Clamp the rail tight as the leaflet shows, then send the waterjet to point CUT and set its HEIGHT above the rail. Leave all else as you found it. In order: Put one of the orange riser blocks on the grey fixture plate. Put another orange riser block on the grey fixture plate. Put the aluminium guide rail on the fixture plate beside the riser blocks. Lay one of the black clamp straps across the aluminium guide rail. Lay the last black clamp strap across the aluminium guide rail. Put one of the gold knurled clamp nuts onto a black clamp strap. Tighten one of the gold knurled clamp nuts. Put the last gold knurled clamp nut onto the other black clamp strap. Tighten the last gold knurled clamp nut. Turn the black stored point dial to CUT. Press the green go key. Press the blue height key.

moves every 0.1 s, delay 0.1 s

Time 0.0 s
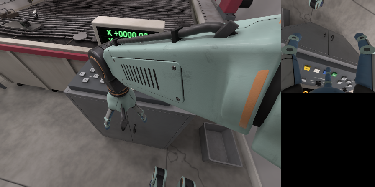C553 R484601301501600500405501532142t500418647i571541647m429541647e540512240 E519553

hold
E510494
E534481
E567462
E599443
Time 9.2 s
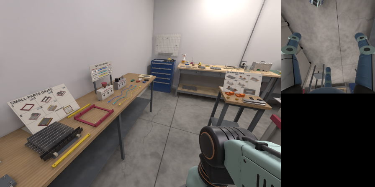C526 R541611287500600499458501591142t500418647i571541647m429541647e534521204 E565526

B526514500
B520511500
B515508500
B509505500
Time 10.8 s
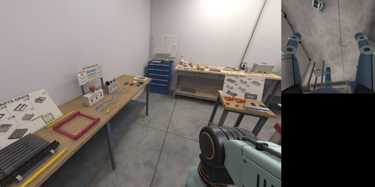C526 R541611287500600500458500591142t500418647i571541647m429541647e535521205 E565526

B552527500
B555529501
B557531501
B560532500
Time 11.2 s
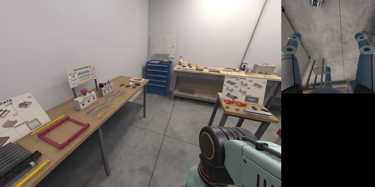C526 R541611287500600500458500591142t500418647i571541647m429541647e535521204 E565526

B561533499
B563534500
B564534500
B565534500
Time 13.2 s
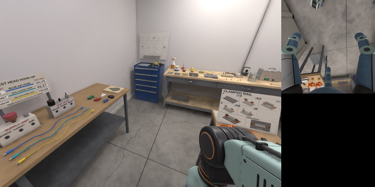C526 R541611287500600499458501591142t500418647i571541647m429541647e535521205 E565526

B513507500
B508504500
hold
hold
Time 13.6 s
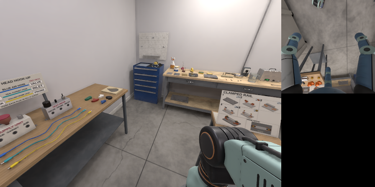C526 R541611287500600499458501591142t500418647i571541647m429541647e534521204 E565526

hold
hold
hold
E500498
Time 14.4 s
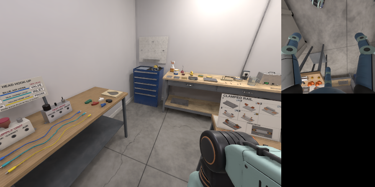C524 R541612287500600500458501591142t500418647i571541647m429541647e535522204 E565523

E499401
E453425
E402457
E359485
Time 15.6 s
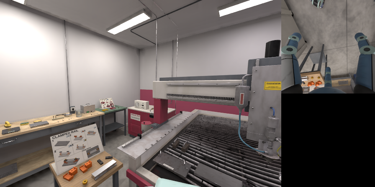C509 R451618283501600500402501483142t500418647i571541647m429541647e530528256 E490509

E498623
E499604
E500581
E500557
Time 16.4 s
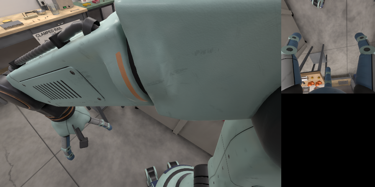C552 R450601285501600500402501479142t500418647i571541647m429541647e529511260 E488552

hold
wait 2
R505500505500502500500
R512500511500505500500
R522500521500508500500
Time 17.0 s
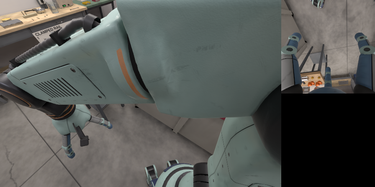C552 R450601285501600500402501480142t500418647i571541647m429541647e529511261 E488552

R530500529500512500500
R534500534500514500500
R536500535500514500500
R537500536501515499500
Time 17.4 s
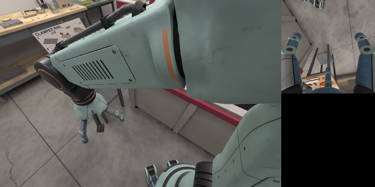C552 R462601297500600500400500497142t500418647i571541647m429541647e536509260 E488552

R537500536501515499500
R537500537501515500500
R537500536500514500500
R537500536500514499500
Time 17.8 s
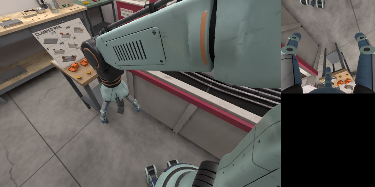C552 R476601311500600500401500516142t500418647i571541647m429541647e541509260 E488552

R537500537501515499500
R537500537501515499500
R537500536501515499500
R535500535501514499500
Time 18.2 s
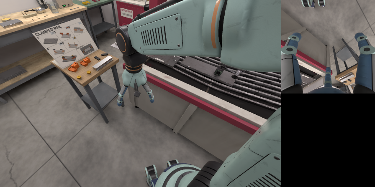C552 R495601329499600499408499540142t500418647i571541647m429541647e542509262 E488552

R532500533500513499500
R524500525500510499500
R515501516501506499500
R507500507
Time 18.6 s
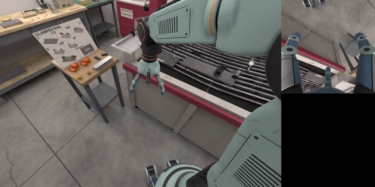C552 R508601342499600499418500557142t500418647i571541647m429541647e542510266 E488552

hold
R500500500
hold
hold
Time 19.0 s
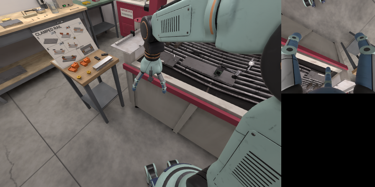C552 R510601344500600500419500558142t500418647i571541647m429541647e542510267 E488552

B503501500
B509504499
B516508498
B522511497
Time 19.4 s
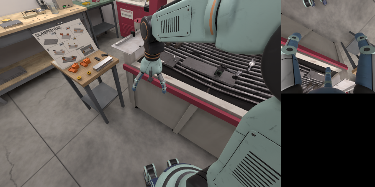C552 R510601344500600500419500558142t500418647i571541647m429541647e542510267 E488552

B529514496
B535517496
B540519495
B544521495
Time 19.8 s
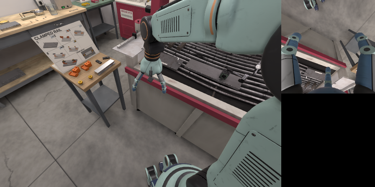C552 R510601344500600500419500558142t500418647i571541647m429541647e541510268 E488552

B550524494
B553526494
B557528493
B560529492
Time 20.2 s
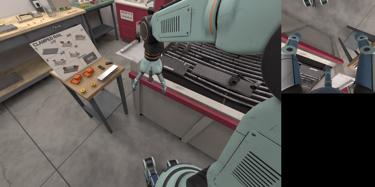C552 R510601344500600500419500558142t500418647i571541647m429541647e544510265 E488552

B562529492
B564530492
B565531492
B566532492
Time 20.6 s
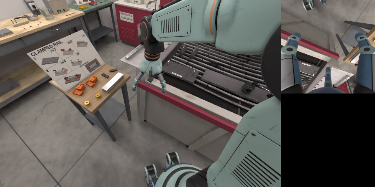C552 R510601344500600500419500558142t500418647i571541647m429541647e544510264 E488552

B564531493
B563530493
B561529492
B560528492
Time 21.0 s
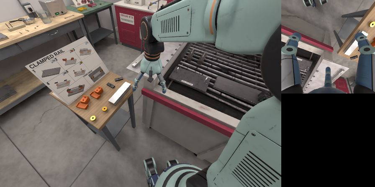C552 R510601344500600500419500558142t500418647i571541647m429541647e542510267 E488552

B556527493
B552525494
B548523494
B543521495
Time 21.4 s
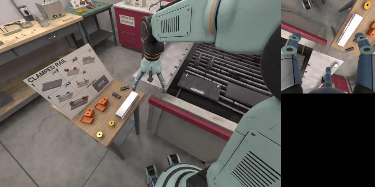C552 R510601344500600500419500558142t500418647i571541647m429541647e544510265 E488552

B538519496
B533516496
B527512496
B520509497
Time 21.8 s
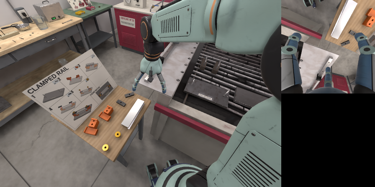C552 R510601344500600500419500558142t500418647i571541647m429541647e543510266 E488552

B513507499
B507504500
hold
hold
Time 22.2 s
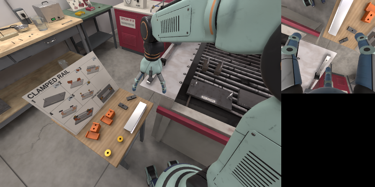C552 R510601344500600500419500558142t500418647i571541647m429541647e542510267 E488552

hold
hold
hold
R494503499500498500500t500512500i490494500m510494500
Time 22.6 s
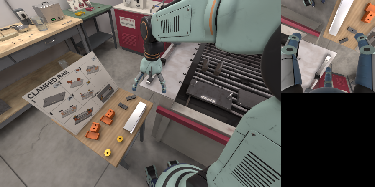C552 R510601344500600500419500558142t500418647i571541647m429541647e542510267 E488552

R486507496500495500500
R474514493500492500500t500511500i491495500m509495500
R464519491500489500500t500507499i491495499m509495499
R458522489500487500500t500506500i491495500m509495500
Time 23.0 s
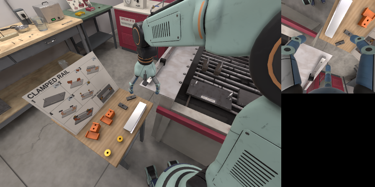C552 R504604342500600500415500552125t500430647i561535647m439535647e540511269 E488552

R457522488500486500500t500505500i491495500m509495500
R456523488500485501500t500506500i490494500m510494500
R456523488500485501500t500507500i490494500m510494500
R456523488500486501500t500508500i490494500m510494500
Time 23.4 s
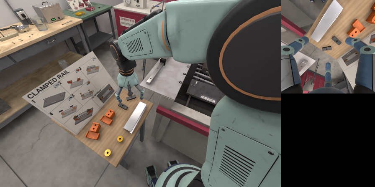C552 R483615337501600500405501531101t500438647i549528647m451528647e532514274 E488552

R456522489500486501500t500508500i490494500m510494500
R456522489500486501500t500508500i496498500m504498500
R456523489500486501500t500508500i496498500m504498500
R458524489500486501500t500508500i497498500m503498500
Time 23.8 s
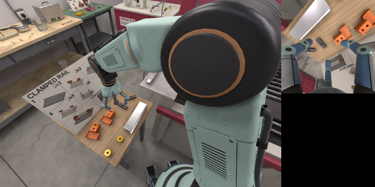C552 R463625331501600500400501510080t500448647i540523647m460523647e521519279 E488552

R463523490500487501500t500500499i498499500m502499500
R476520494500491501500t500509499i486492497m514492497
R490515497500496501500t500505500i499499500m501499500
R498509499
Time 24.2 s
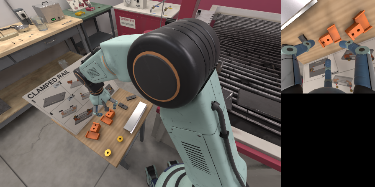C552 R451634328501600500400501494071t500452646i536521647m464521647e510526283 E488552

R500503500500499500500i505503501m495503501
hold
hold
hold
hold
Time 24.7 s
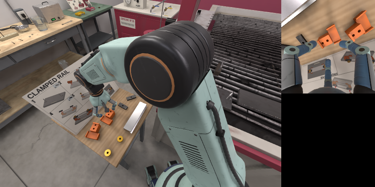C552 R450636328500600500400500492068t500458647i536521647m464521647e509527283 E488552

hold
R503505500500501500500t500505500i496498500m504498500
R505511500
R506518500500501500500t500501500i498499500m502499500
R505524500500501501500t500509498i488493497m512493497
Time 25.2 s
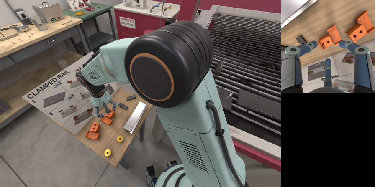C552 R451638328500600500400500493065t500460647i535520647m465520647e509527284 E488552

R503526500t500502499i498499499m502499499
R501524500t500510498i489494497m511494497
R500518500t500497501i505503501m495503501
R500511500
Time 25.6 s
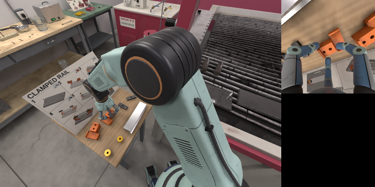C552 R452649328500600500400500494049t500466645i528516645m472516645e506531287 E488552

R500505500
hold
R500500500
hold
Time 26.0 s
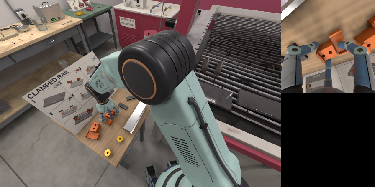C552 R452652328500600500400500494058t500463646i532519646m468519646e505532288 E488552

Rt500505500i496498500m504498500
hold
Rt500505500
Rt500505500i496498500m503498500
Rt500505500i497498500m503498500
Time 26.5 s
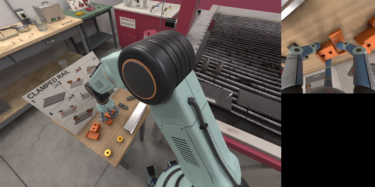C552 R452652328500600500400500494049t500468646i529517646m471517646e505532288 E488552

Rt500505500i497498500m503498500
Rt500505500i497498500m503498500
Rt500500501i497498500m503498500
Rt500499500i497498500m499500500
Ri497498500
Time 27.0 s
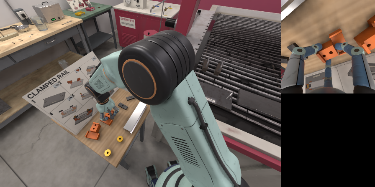C552 R452652328500600500400500494041t500473647i525514646m474515647e505532288 E488552

Rt500505498i498499499m503498499
Rt500508498i494497498m508495498
Rt500511497i491494496m512493496
Ri490494496
Rt500506498i494496498m507495498
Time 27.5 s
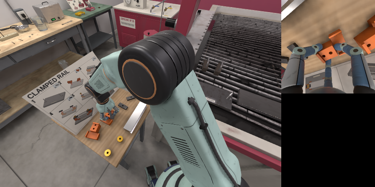C552 R452652328500600500400500494038t500475646i522513646m475515646e505532288 E488552

hold
Ri494497498m507494497
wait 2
R500492500500501500500
R501481500
R503465501500502500500
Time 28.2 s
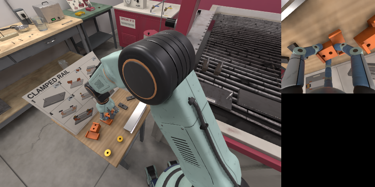C552 R452651328500600500400500495038t500475647i522513646m475515646e506532287 E488552

R509456502500504500500
R523457506500507500500t500507498i493496497m509494497
R538467510499509499500t500508497i492495496m510493496
R547479514499511499500t500509497i491495496m511492496
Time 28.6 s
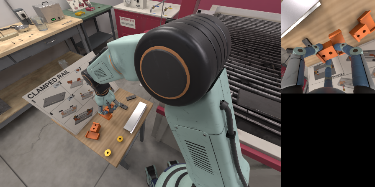C552 R457634329499600501400499501038t500475647i522513646m475515646e514524282 E488552

R551488515500512500500
R553494515500512500500
R553498515500511499500
R554500515500511499500
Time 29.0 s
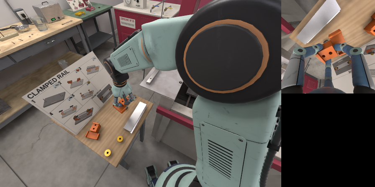C552 R479627335499600500402499518037t500475647i522513646m475515646e527517279 E488552

R554500515500512499500
R554500515500512499500
R553501515500512499500
R554500515500512499500
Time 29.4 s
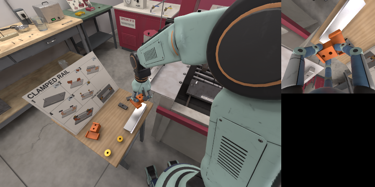C552 R499627341499600500406499533037t500475647i522513646m475515646e535515278 E488552

R554500515500512499500
R554500513500512499500
R554500513500512499500
R554500512500512499500
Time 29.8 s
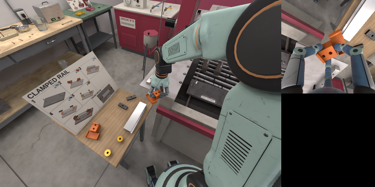C552 R526627348499600500414499552037t500475647i522513646m475515646e542514278 E488552

R554501512500512499500
R554501512500512499500
R554500511500512499500
R555500510500512499500
